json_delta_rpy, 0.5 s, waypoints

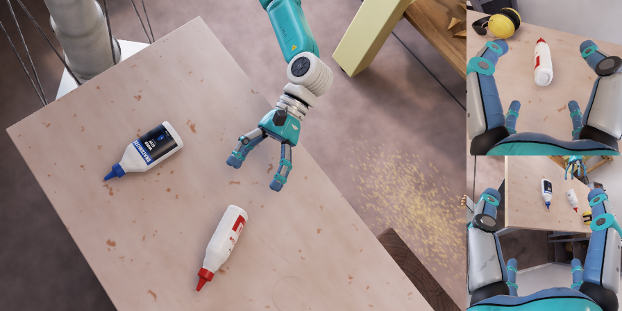R 431 -103 316, -9 82 -56, 98 16 8, 126, tips 0 -73 123, 72 0 123, 0 72 123, -72 0 123. L 472 541 107, 88 -35 -31, -5 -73 68, 113, tips 0 63 123, 63 0 123, 0 -64 123, -64 0 123. Camera 860 553 1209, -35 -5 -93, -16 99 1

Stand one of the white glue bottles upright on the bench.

{"right": {"position": {"x": 0.2, "y": 0.0, "z": -0.1}}, "left": {"position": {"x": 43.7, "y": -26.8, "z": 27.1}, "rotation": {"roll": 18.3, "pitch": 25.9, "yaw": 8.4}, "grip": 0.91, "thumb": {"thumb_x": 0.0, "thumb_y": 1.6, "thumb_z": 0.1}, "index": {"index_x": 1.4, "index_y": 0.0, "index_z": -0.3}, "middle": {"middle_x": 0.0, "middle_y": -1.7, "middle_z": -0.5}, "ring": {"ring_x": -1.4, "ring_y": 0.0, "ring_z": -0.3}}}
